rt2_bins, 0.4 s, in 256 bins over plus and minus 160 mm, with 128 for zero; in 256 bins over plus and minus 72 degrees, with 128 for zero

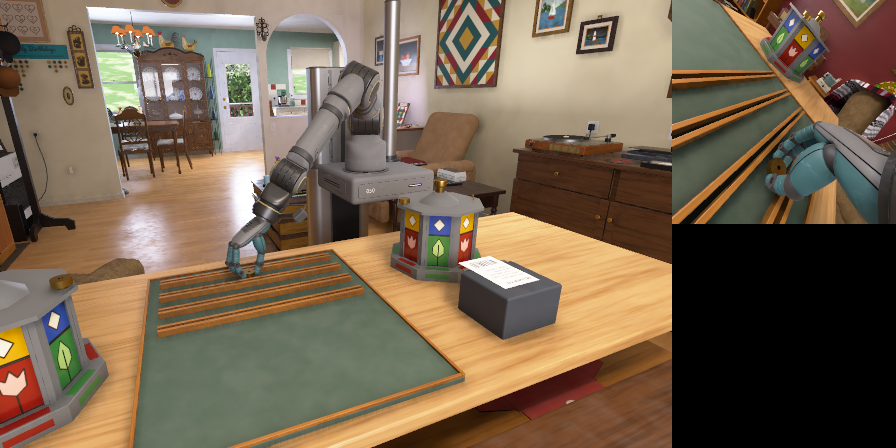R 405 -458 25, 0 0 -100, 11 -99 0, 17, tips 13 23 104, 20 53 105, 6 53 105. Base. Camera 1178 -589 381, -87 38 -32, 40 92 -2

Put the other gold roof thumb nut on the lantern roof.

0 130 136 159 129 128 136 248 128 128 128 128 128 128 128 128 128 128 128 128
